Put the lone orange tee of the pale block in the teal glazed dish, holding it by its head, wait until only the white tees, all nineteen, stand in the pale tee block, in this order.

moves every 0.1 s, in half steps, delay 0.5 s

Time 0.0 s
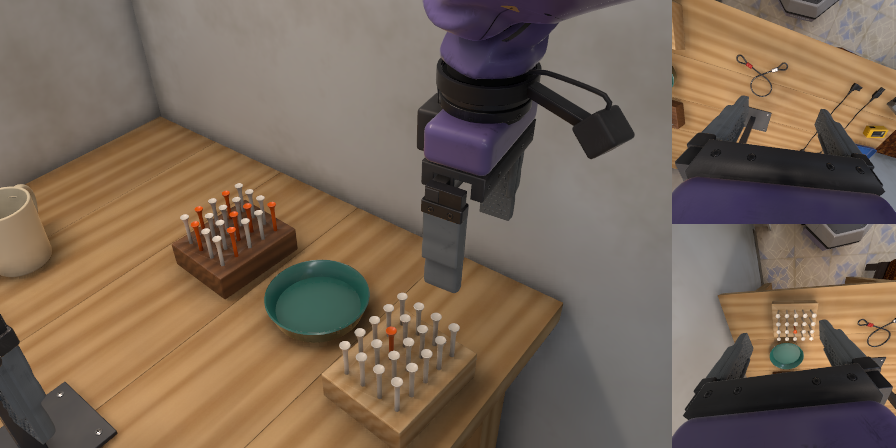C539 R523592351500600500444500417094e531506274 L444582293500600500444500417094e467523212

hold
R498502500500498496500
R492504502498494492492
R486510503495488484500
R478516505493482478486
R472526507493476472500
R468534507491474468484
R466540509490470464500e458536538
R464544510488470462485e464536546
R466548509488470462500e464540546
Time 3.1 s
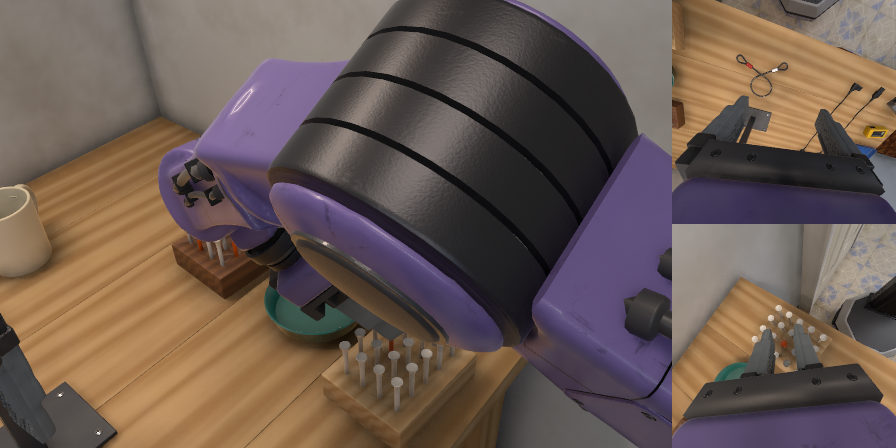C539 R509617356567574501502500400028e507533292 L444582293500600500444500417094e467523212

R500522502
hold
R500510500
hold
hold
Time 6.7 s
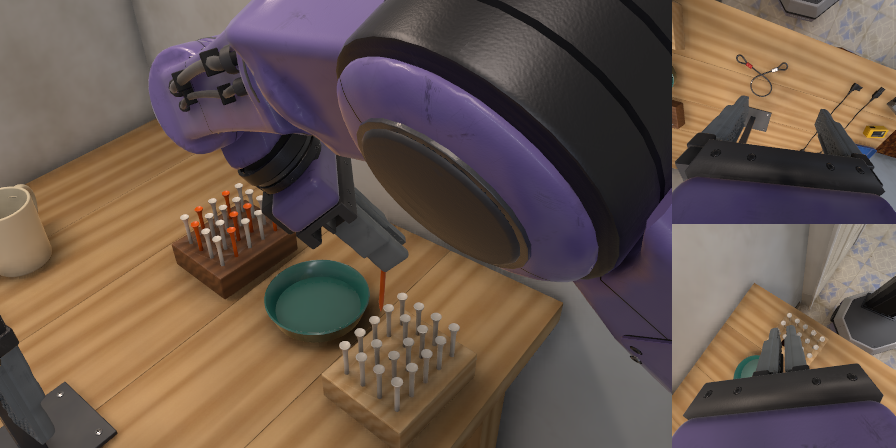C539 R507601361558581502506498400010e515524294 L444582293500600500444500417094e467523212

R468544553488482549500
R468546553490482548500
R470550549490482548500
R472554545488482549500
R476556541488482549500
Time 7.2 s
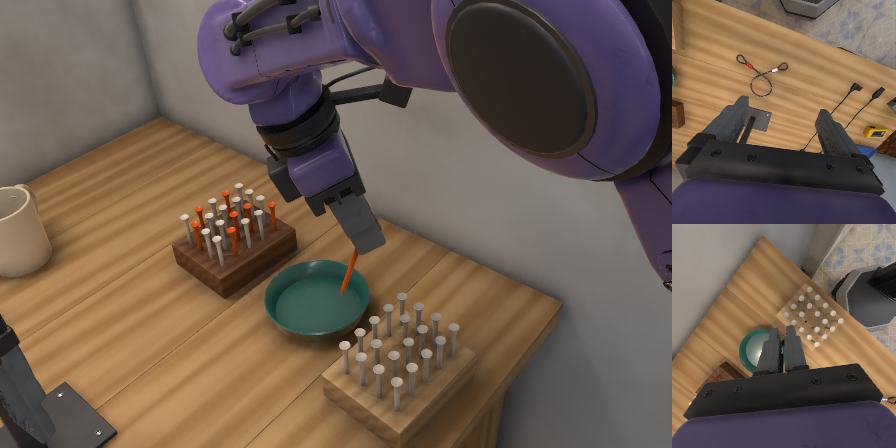C539 R501606372532595501519494402010e523523305 L444582293500600500444500417094e467523212

R476556537488482549500
R481552531490484544500
R485546525492484540500
R489538519493488532500
R491528512495490526500
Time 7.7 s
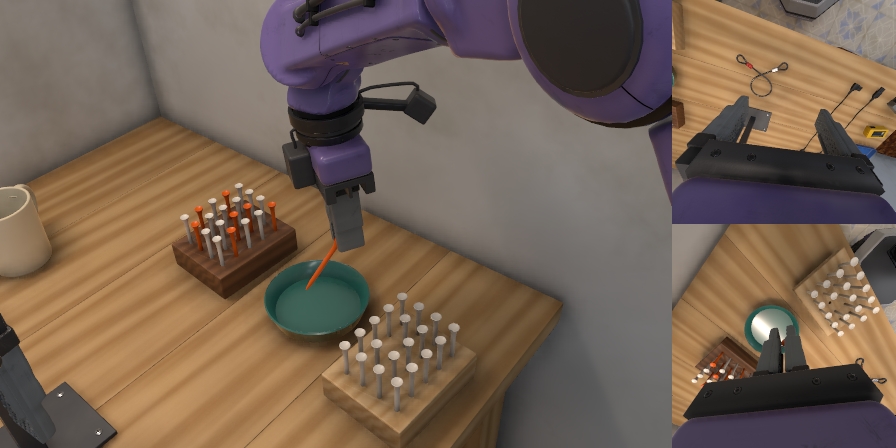C539 R496615381502600495532495405010e533528317 L444582293500600500444500417094e467523212

hold
hold
hold
R500500500
hold
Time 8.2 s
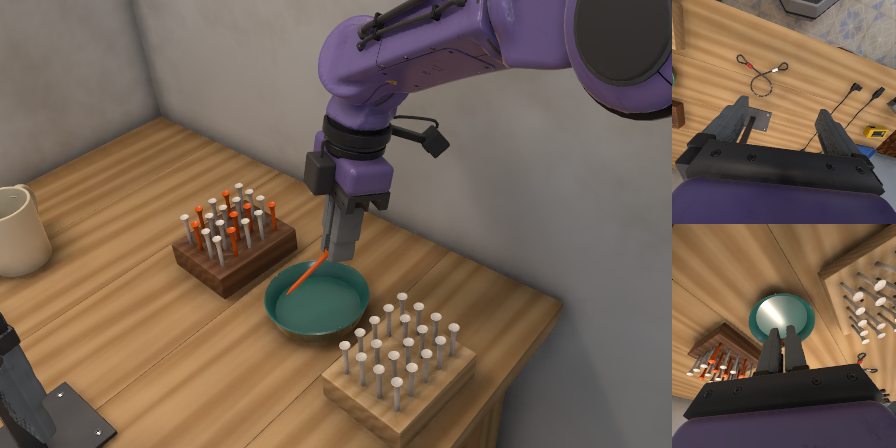C539 R493624387477597488542499409010e542536327 L444582293500600500444500417094e467523212

hold
R498510498
R496520496
R494534494
R494542496
R496544498
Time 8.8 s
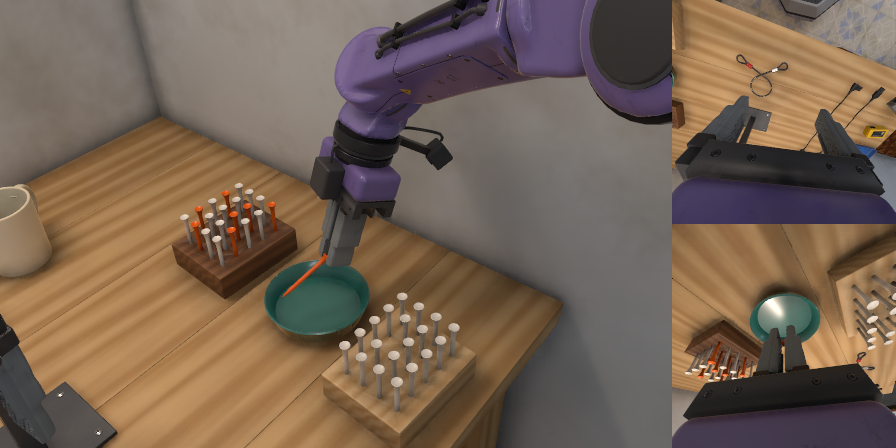C539 R492626387472595487544500410010e544537328 L444582293500600500444500417094e467523212

R498540500
R502538500
R508536504
R510534504
R510528506
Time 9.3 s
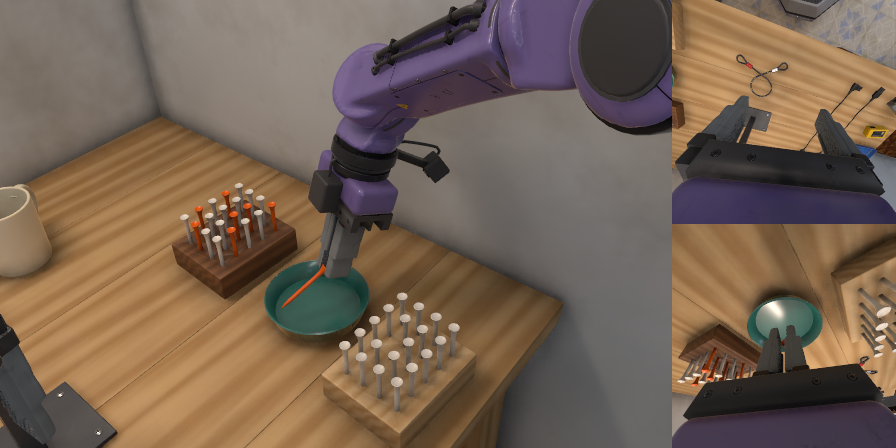C539 R491631387473595487544500410010e543539329 L444582293500600500444500417094e467523212

R506518504
R504510502
hold
hold
hold
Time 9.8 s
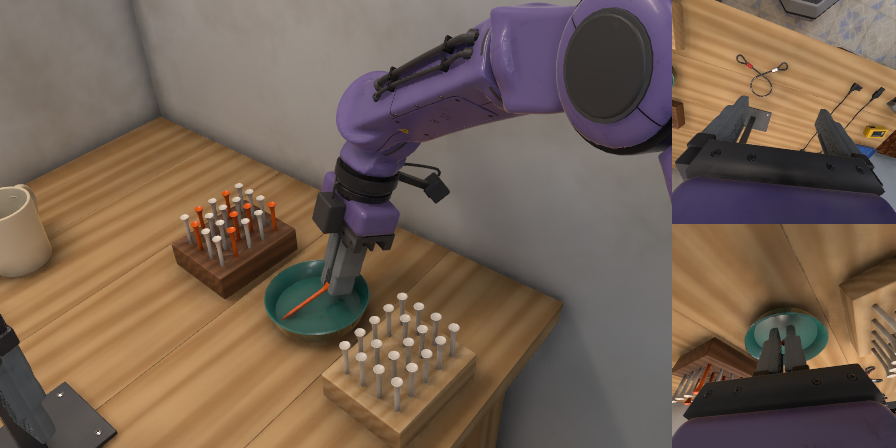C539 R492638387473595487544500410010e542543331 L444582293500600500444500417094e467523212

R500498500500500500510
hold
hold
hold
R500490498
R500472498
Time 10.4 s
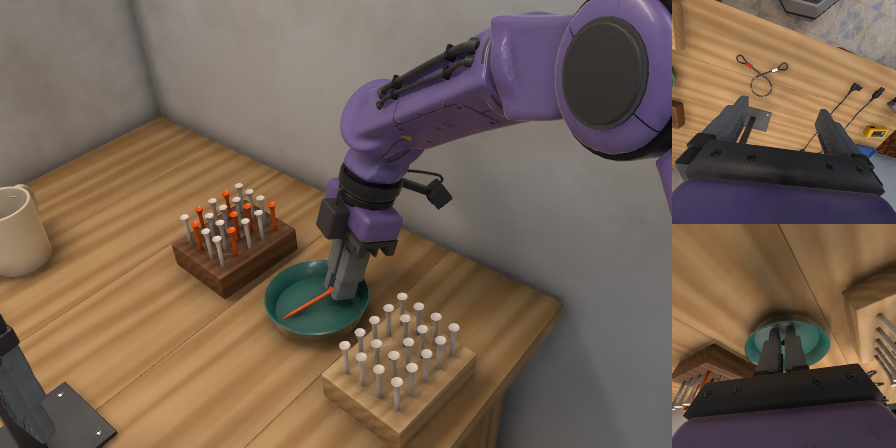C539 R493639387473595487544500410010e542544331 L444582293500600500444500417094e467523212

R500444498
R502410498e509450480
R504380496500500500512e515436471
R507358488
R513350479500500500540
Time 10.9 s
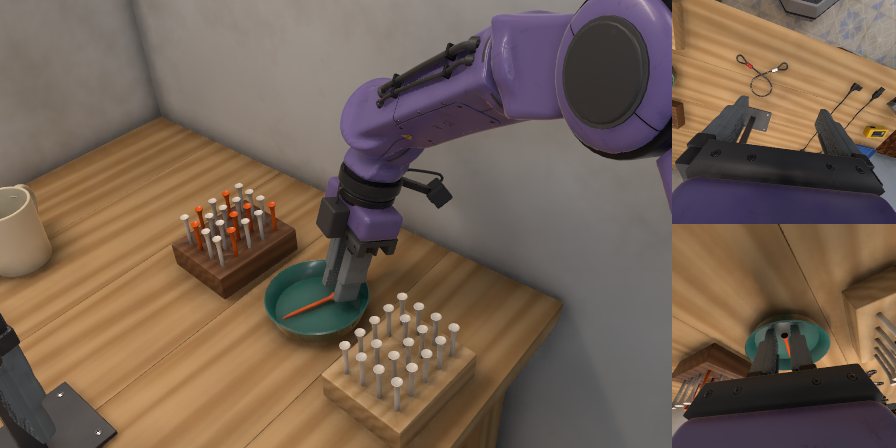C539 R493638387472595487544500410020e543543331 L444582293500600500444500417094e467523212

R519356471500500500532
R523374467498500500533
R523404467
R517436473
R511464483
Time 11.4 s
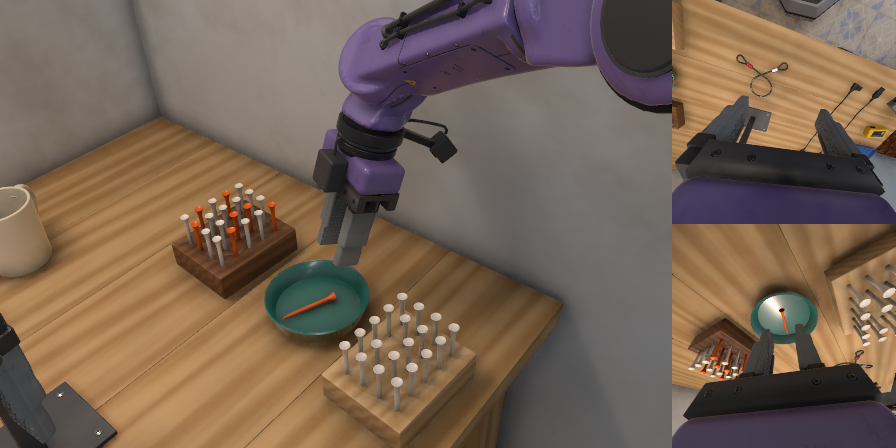C539 R493618386472595487544501410060e546532326 L444582293500600500444500417094e467523212

hold
hold
hold
hold
hold
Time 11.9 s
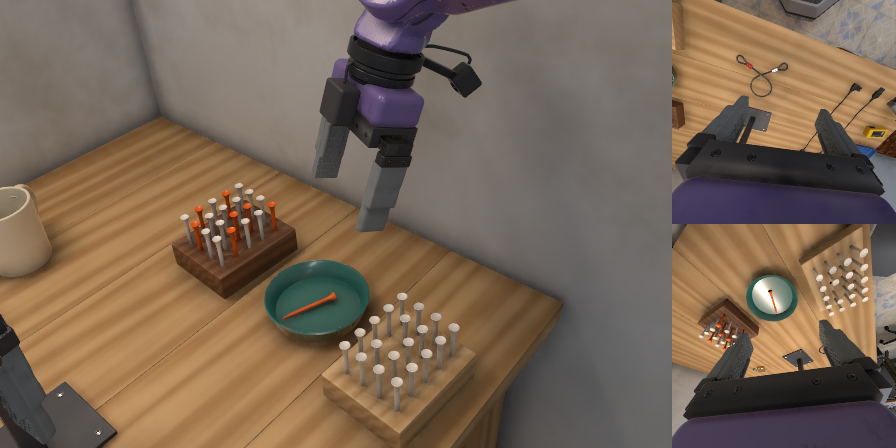C539 R497600381472595487544501410093e552521319 L444582293500600500444500417094e467523212

hold
hold
hold
hold
hold
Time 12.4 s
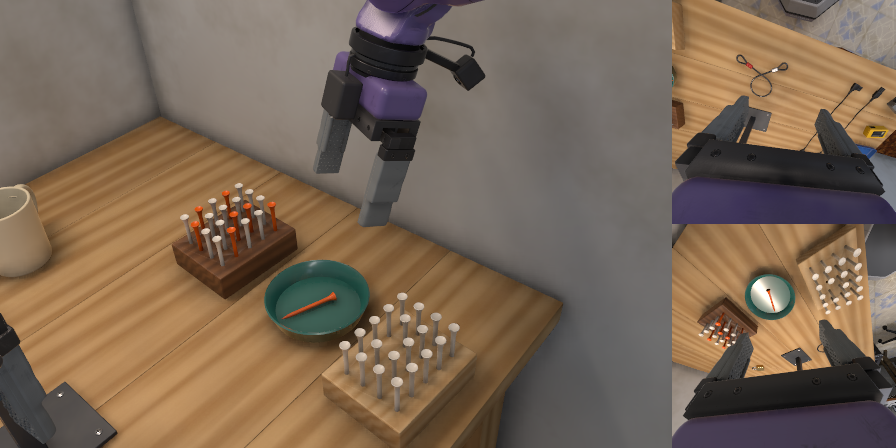C539 R497599381472595486544500410093e552521319 L444582293500600500444500417094e467523212

hold
hold
hold
hold
hold
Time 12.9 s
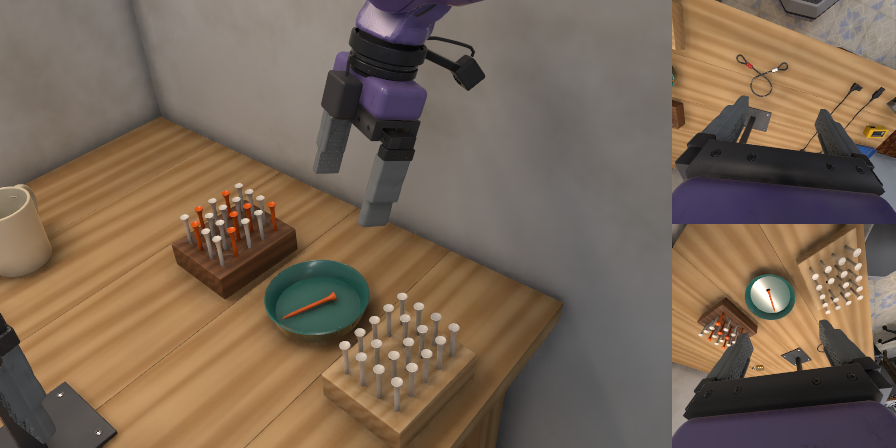C539 R497599381472595486544500410093e552521319 L444582293500600500444500417094e467523212

hold
hold
hold
hold
hold
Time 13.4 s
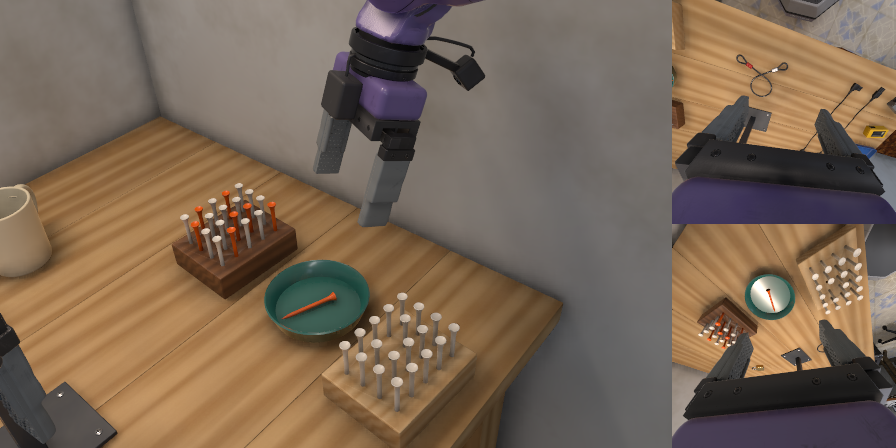C539 R497599381472595486544500410093e552521319 L444582293500600500444500417094e467523212

hold
hold
hold
hold
hold
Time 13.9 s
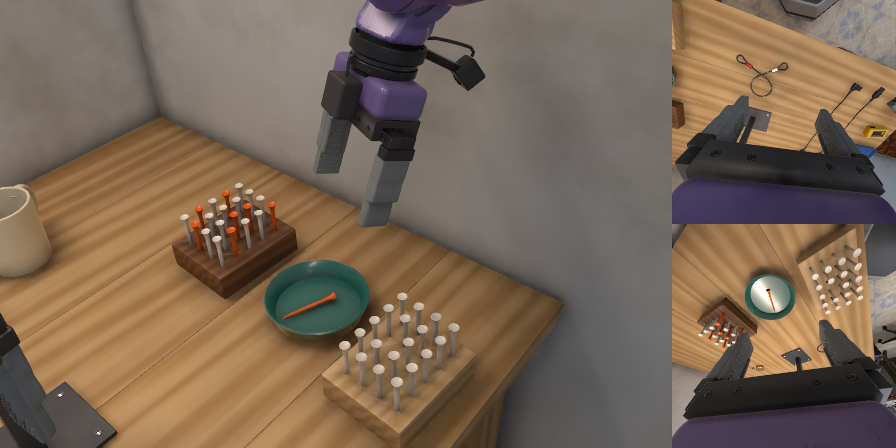C539 R497599381472595486544500410093e552521319 L444582293500600500444500417094e467523212

done
